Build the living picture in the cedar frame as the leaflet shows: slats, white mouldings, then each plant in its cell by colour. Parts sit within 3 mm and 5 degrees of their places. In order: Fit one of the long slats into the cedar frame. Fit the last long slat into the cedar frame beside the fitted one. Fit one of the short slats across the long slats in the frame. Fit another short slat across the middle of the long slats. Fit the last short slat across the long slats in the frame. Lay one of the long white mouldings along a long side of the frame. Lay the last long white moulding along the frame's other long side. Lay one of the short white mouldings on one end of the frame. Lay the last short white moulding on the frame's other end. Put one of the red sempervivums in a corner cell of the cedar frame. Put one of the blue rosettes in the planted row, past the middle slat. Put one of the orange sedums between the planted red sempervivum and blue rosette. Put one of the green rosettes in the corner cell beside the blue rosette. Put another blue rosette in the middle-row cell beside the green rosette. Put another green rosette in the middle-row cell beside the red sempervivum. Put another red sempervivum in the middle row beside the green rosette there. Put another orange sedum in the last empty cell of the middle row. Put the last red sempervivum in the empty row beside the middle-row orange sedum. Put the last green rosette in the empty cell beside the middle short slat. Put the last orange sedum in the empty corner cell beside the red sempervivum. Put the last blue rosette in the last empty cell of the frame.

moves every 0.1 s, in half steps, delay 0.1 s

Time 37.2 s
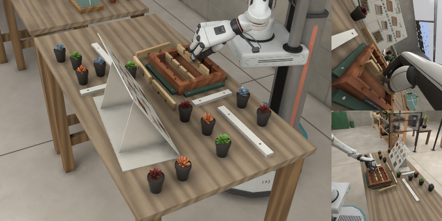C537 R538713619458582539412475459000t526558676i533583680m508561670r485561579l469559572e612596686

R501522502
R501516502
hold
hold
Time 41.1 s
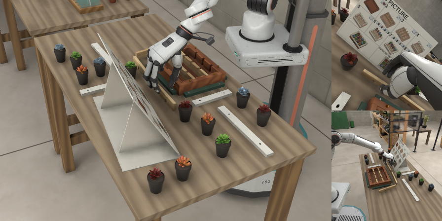C537 R504717572495600498411495454036t521538676i534596678m509595678r486557594l470556585e589607667

R502530499
R503532501t500504500i500494500m500495500
R503520501t500504500i500494500m500495500
R501510502i500494500m500495500
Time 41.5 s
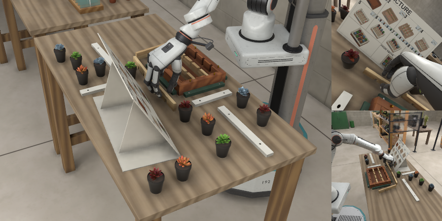C537 R504722572496600498411495454026t522542676i534589678m509590678r486557594l470556585e588608666

Rt500503501i500494500m500495500
Rt500504501i500494500m500494500
Rt500505500i500494500m500495500
Rt500507500i500493500m500494500
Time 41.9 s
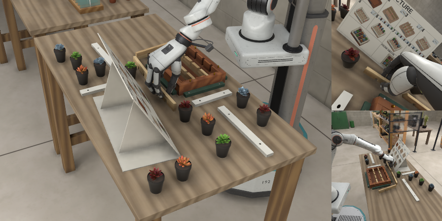C537 R504723572496600497411495454014t522546677i534581679m509583678r486557594l470556585e588608665

Rt500507499i499493499m500494499
Rt500501499i499498499m500494499
Rt500510497i498494498m500496498r500500499l500500499
R501496504t502526491i497488495m499491495r500500496l500500497
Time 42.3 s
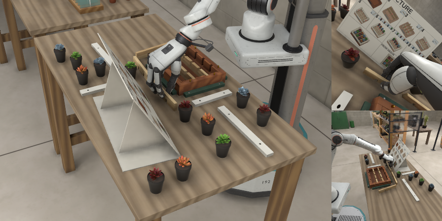C537 R504723572496600497411495454009t522547677i534578679m509578678r486557594l470556585e588608665

R501482504t504540483i496481492m499485491l501500496
R503466503500502500500t505542481i495479491m498482490r500500496l501501496
R506442506500506500500r500500496l501501496
R510424509500512500500t505541482r500500496l501501496
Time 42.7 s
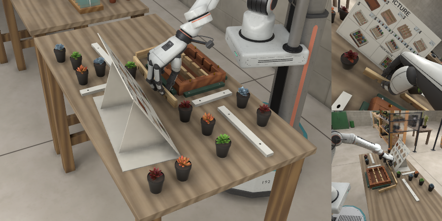C537 R505719572496600498411495455005t521551676i533577678m508578678r486557589l470556580e589607666

R515422518500522500500r500501496l501501497
R523430524500532500500i496478490r500501496l500501497
R527440527500536500500
R525450529502538499500r499501496l500501497
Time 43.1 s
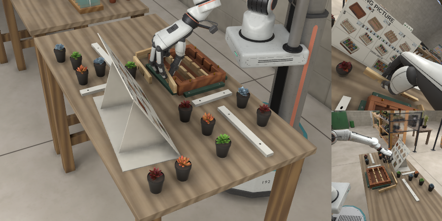C537 R508703576495600497404494473005t520551676i532578679m507578678r486558584l470558576e595603672

R525466529502538499500
R525476527502536499500r500501497l500501497
R525488527502536499500r500502498l500501498
R525492527502538499500
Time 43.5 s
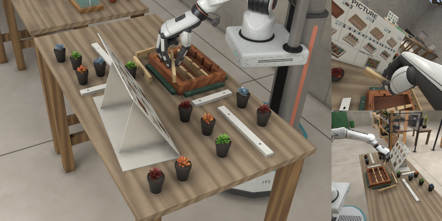C537 R513696582494600499400494500005t520551676i532578678m507578678r486559581l469559573e599602674

R525498527504538499500
R527500527504536499500
R525500527502536499500
R525500529502538499500
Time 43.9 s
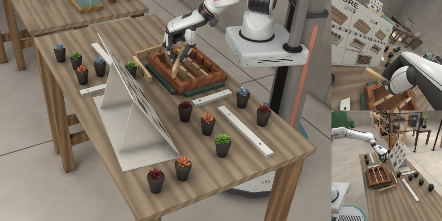C537 R518696588494600501404494528005t520551676i532578678m507578678r486560580l469559572e600602672

R525500529502538499500
R525500527502538499500
R523500528502538499500
R525502527502538499500
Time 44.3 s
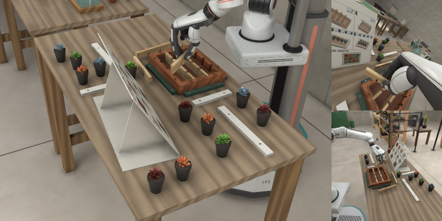C537 R523696594494600502416494553005t520551676i532578678m507578678r486560580l469559572e600603669

R525500527502538499500
R525500527502536499500
R523500530504536499500t505540483r499501499
R523502530504538499500
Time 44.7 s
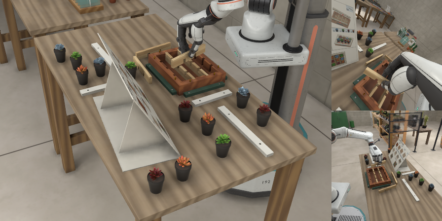C537 R528696600495600504433493574005t520551676i532578678m507578678r486560580l469559572e599604667

R523510528502538499500
R522520526502536499500
R516538522501526497500
R511552513501516497500
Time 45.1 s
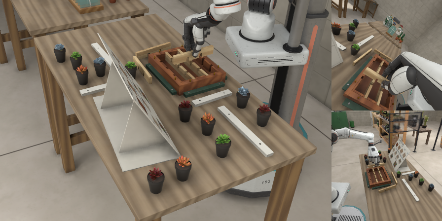C537 R533699605496600506456493589005t520551676i532577678m507578678r485561579l469559572e597606664

R505544509500508500500
R504526505500504500500
R501508504
hold
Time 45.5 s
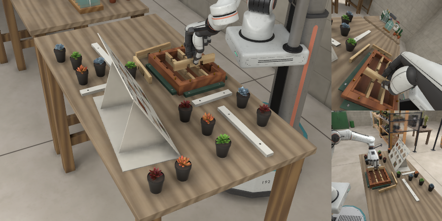C537 R534707607497600507461492592005t520551676i532577678m507578678r485561579l469559572e596608661

hold
R499504498500494500500
R497512497501490502500
R497514499501492502500
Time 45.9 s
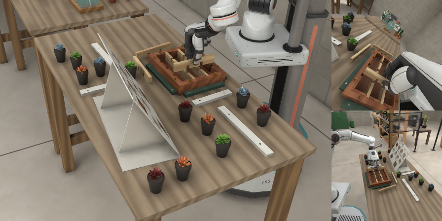C537 R534708606497600507458492591005t520551676i532577678m507578678r485561579l469559572e596608661

R498512501
R501510502498498501500
R501508502
R501506502
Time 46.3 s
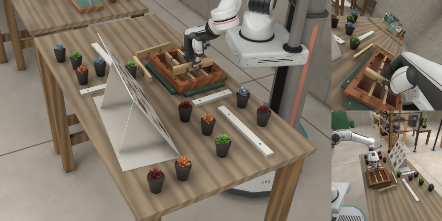C537 R533711606496600507456492589005t520551676i532577678m507578678r485561579l469559572e596608660

R501504502
R503502503
R506500504
R503502503
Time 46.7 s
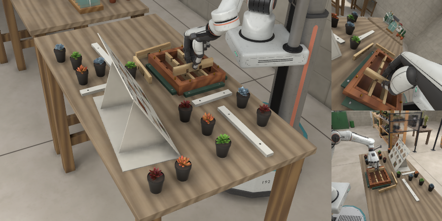C537 R533712606495600506456492589005t520551676i532577678m507578678r485561579l469559572e596608660

R501504502
hold
R501500502
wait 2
R501508502501500502500
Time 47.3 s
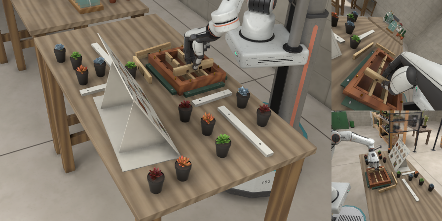C537 R534713606496600506456492589005t520551676i532577678m507578678r485561579l469559572e596608660

R501518502t504540483i497478491r500501500
R501526502
R501526502
R501522502
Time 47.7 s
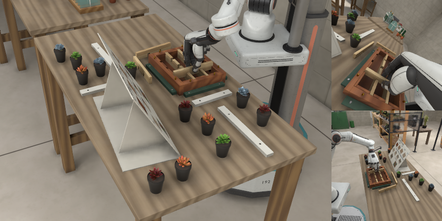C537 R534716606495600507456491589005t520551676i535577679m507578678r486561579l469559572e595609659

R501518502
hold
hold
hold
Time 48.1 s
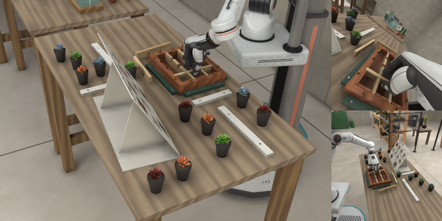C537 R534720606495600507456491589005t520551676i535577679m507578678r486561579l469559572e595610658

Rt502521493i497489496m501490495
R500498500t500501500i500499500m500499500
R500496500t500499500i500501500m500501500
R498494501t500499500i500502500m499502500
R499480503t500499499i500502499m499502499
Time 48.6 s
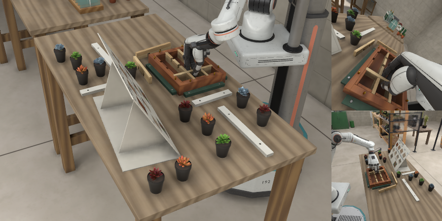C537 R534720606495600507456491589009t521549677i535578679m507579678r486561579l469559572e595610658

R498462505t500498499i500503499m499502499
R492442513t500493499i501514500m501508500r500497504l501498504
R482432528500498500500t500488500i499516500m502514501r501496505l500498504
R462442554500496500500t501491501r500498509l501497508
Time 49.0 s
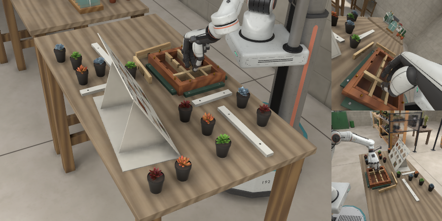C537 R533713607495600507456492589016t521546676i535583678m506583677r486560580l469559573e596608661

R446462579499494498500t501496500r500499506l500499505
R434478589499494498500i499501500m501502500l501499503
R433484592500494500500t500501500r500500503l501500502
R435490591502494499500r500500503l501500502
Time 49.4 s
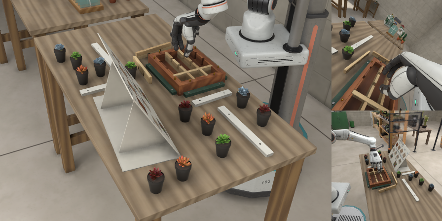C537 R522703621496600505452494587037t521537676i534596678m508595678r486557589l469556580e596602672

R434492594502494499500r500500503l500500502
R433496592501494502500r500500503l500500503
R433504592501494502500
R438520588503494501500
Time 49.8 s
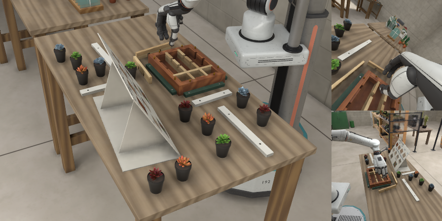C537 R507702640497600505448495585036t521538677i533596678m509595678r486557592l469556583e596600682

R442538580503494501500
R461554557
R478558533501500502500
R493546515501500502500
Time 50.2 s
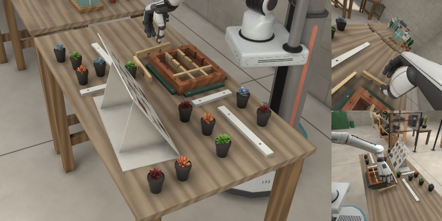C537 R494709656498600505444495583036t521538677i533596678m509595678r486558594l469556584e592600685

R498526507
R501510502
hold
hold
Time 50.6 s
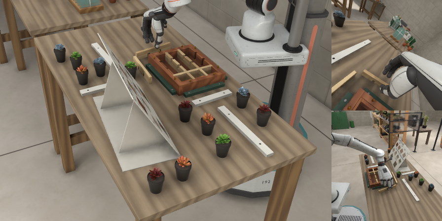C537 R493716658498600505444494583036t521538677i533596678m509595678r486558594l469556584e589601683

hold
R503516503t500505500i500495500m500494500
R503532503
R503532501t500505500i500495500m500494500
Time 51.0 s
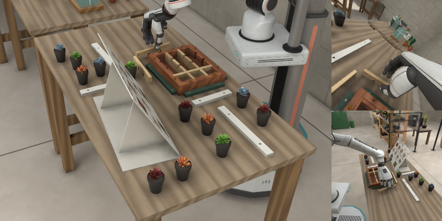C537 R493719658498600505444494583031t521540677i533593678m509592678r486558594l469556584e589601683

R501520502t500504500i500494500m500494500
R501510502t500504500m500494500
Rt500504500i500494500m500494500
Rt500504500i500494500m500494500
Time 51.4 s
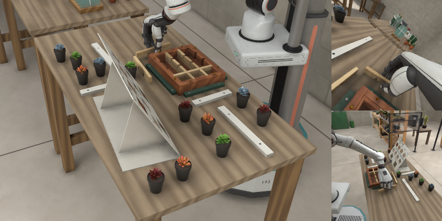C537 R493723658498600505444494583018t522546677i533586678m509584678r486558594l469556584e587603681

Rt500504500i500494500m500494500
Rt500505500i500494500m500494500
Rt499500500i500494500m500499499
Ri500494500
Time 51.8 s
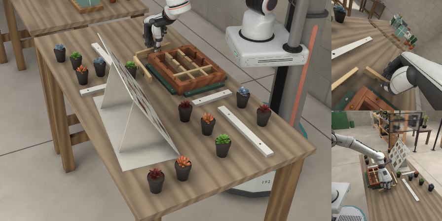C537 R493723658497600505444494583009t522549677i534580679m509579679r486558594l469556584e587603681

Rt501516495i499493497m499491496r500500498l501500499
R503498501t503532488i497487494m499484493r500500496l501501496
R504484501t506543481i496483491m499480490r500500496
R506468498r500500496l501501496
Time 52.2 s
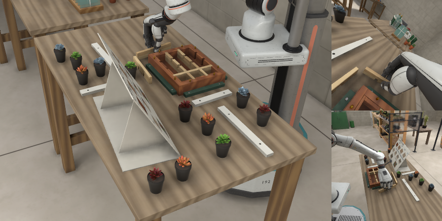C537 R493723658498600505444494583006t521550676i534577678m509577678r486558591l470557582e587603681

R511446490t505540483i496482492m497480490r500500496l501501497
R520432478500502500500r500500496l500501497
R533422463501506502500m495480489r500501496l500501497
R546428451500506500500r500501496l500501497
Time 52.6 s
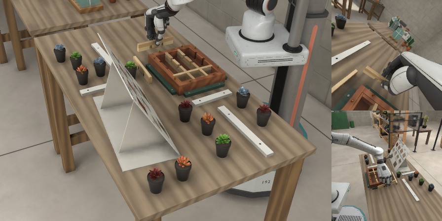C537 R496711655497600505445494583005t522551676i534577678m509577678r486558586l470558578e591600684

R554442438500508500500
R562460429502508499500r499501496l500501497
R566482423501510497500
R568498423499510498500
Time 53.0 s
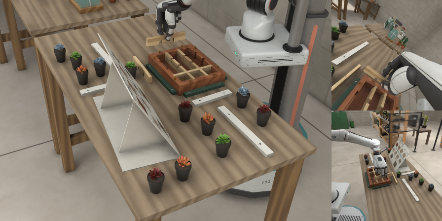C537 R509699641496600506450492586005t522550676i534578678m504576678r486559582l469559574e597599683

R568508423499510498500t503540483i495481492r500502498l500500499
R567514425499508498500
R552524439499506498500
R538532459499506498500
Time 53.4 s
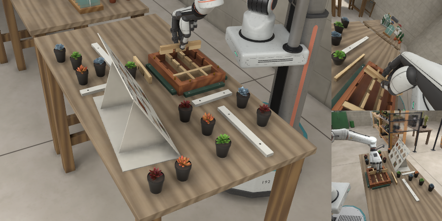C537 R523701624496600507456492590005t522551676i534578678m504576677r486560579l469559573e597602674

R522530477
R511520490
R504508499
R503502501t502540483i496480491m503480489
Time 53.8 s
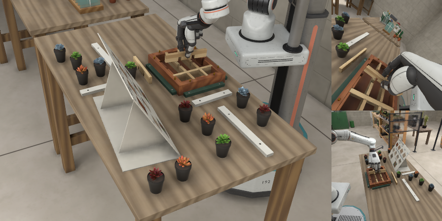C537 R527707620497600507459492591005t522551676i533578678m504576677r486560579l469559573e596604669

hold
hold
R501498502499496498500
R499498503499492496500t501540483
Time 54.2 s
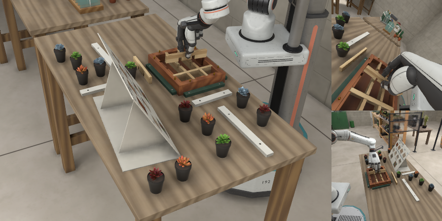C537 R527707619497600507458492590005t522550676i534578678m504576677r486560579l469559573e596604669

R499500503497490497500
R499502503497490497500
R501506502499494498500
R498510501499496498500
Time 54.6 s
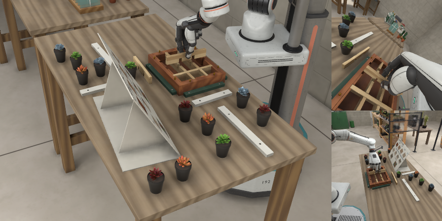C537 R527708619499600505452495587005t522550676i534578678m504576678r486560579l469559573e597603671

R498512501499496498500
R498510501499494498500t500540483i495480491m503479488
R501510502
R501508502
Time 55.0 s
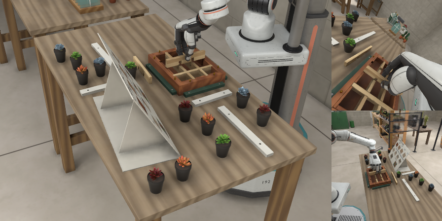C537 R527710619501600505449496586005t522550676i534578678m505576678r486560579l469559573e596603670

R501506502t499539483m501480489
R501504504
R504502505
R506500506
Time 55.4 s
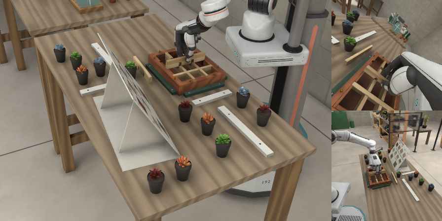C537 R527712619500600505449496586005t522550676i534578678m505576678r486560579l469559573e596604670

R503502503
R500504500
hold
hold
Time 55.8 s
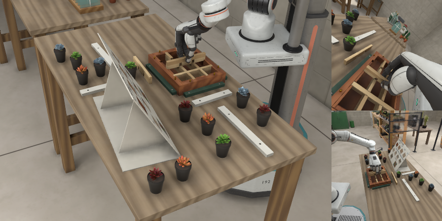C537 R527713619500600505449496586005t522550676i534578678m505576678r486560579l469559573e596604670

R501498502
Rt498539483m502479488
R501500502
R501508502499500498500
R501518502
R499524503499500498500
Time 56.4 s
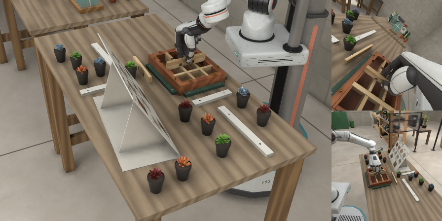C537 R527714619501600505449496586005t522550676i533578678m505576678r486560579l469559573e596604669

R501528502
R501524504
R501516504
hold
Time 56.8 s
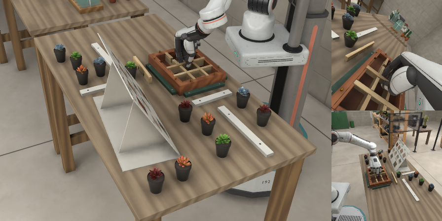C537 R527719619502600505449496586005t521550676i533577678m505576678r486560579l469559573e594605667

R501502502
hold
Rt497539483i495479491
Rt497530488i496484493m502482490
R501498502t499510497i499494498m501494497
Rt501499500i501500500m500501500
R501496502t501499500i501501500
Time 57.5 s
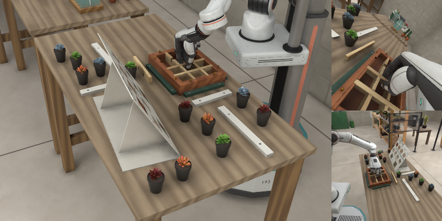C537 R527720619502600505449496586006t521550676i532578678m505576678r486560579l469559573e594605667

R501492502t500499500i501502500m499502500
R501480502t500499500i501502500m499502500
R499464503500498500500t500496500i500507500m500507500r500499502l500499502
R495442504500494500500t500490500i501515500m502515500r500496504l500500504
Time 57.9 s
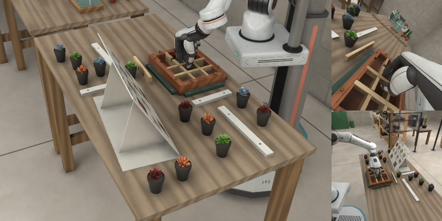C537 R527719619502600505449497586011t522547677i533580678m504579678r486560579l469559573e594605668

R488430507500488500500t500490500i500515500m503516500r500498509l501497507
R474440509498476501500t500494500i500509500m503510500r500499506l502496506
R460462512497466499500m502503500r500500504l501498506
R456478514497462499500m502500500r500500503l501499504
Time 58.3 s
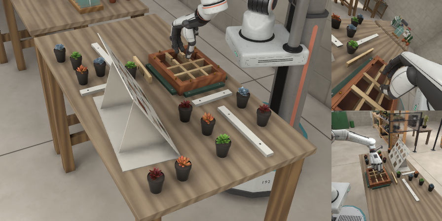C537 R523706620501600505440497580037t521537677i534595678m507595678r486558587l469556579e598601674

R454488514498462501500r500500503
R456490514498462501500r500500503l501500502
R454492514498462501500r500500503l500500502
R456492514496462501500r500500503
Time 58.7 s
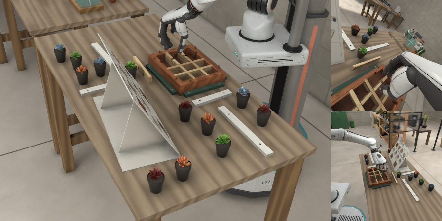C537 R513703623502600504420499560037t521537677i534596678m509595678r486557591l470555583e600599681

R456492514496462501500
R456492514496462501500
R454496514498462501500
R454498514498462501500
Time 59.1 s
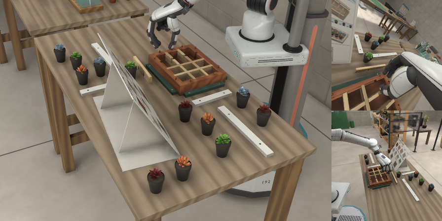C537 R503701625502600503406501534037t521537677i534596678m509595678r486557593l469555585e601597687

R455500512496464501500
R458502513496464501500
R458502513498464501500
R460502512498468501500
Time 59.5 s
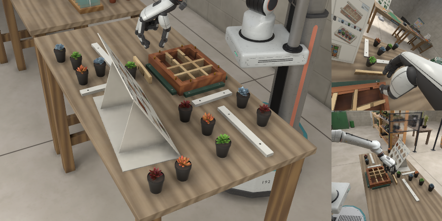C537 R493702627503600502400503506037t521537677i534596678m509595678r486557593l469555585e599597690

R464502511496472501500
R468506511496474501500
R470510511498476501500
R474512509498478501500
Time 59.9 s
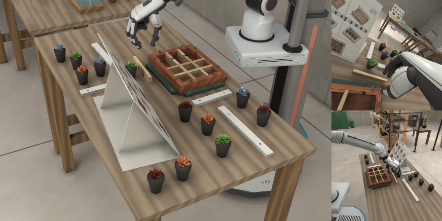C537 R485703629503600502401503483037t521537677i534596678m509595678r486557593l469555585e596598690

R476514509498480501500
R476518509498480501500
R476528509498482501500
R481540507498486501500
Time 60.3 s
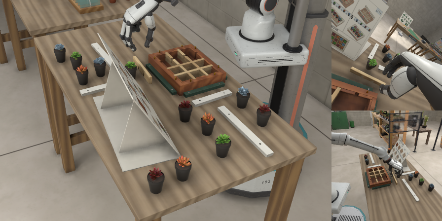C537 R479706630503600502406504467037t521537677i534596678m509595678r486557593l469555585e591599690

R489548506498490501500
R495538504498494501500
R499522503
R503508501
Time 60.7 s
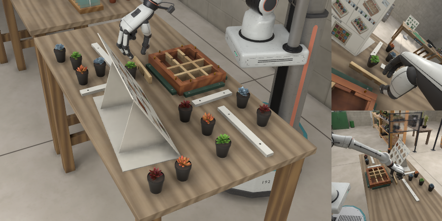C537 R476715631504600502409504459037t521537677i534596678m509595678r486557594l469555585e585602688

hold
R503498501500500500500
hold
hold
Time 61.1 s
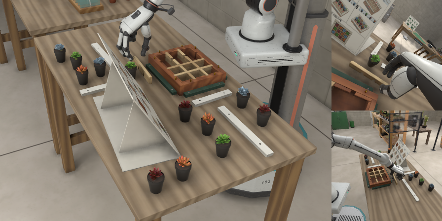C537 R476717631503600501409504459037t521537677i534596678m509595678r486557594l469555585e584602688

R503514503t500503500i500497500m500497500
R503530503t500506500i500495500m500495500
R503532501i500495500m500495500
R503520501t500505500i500495500m500495500
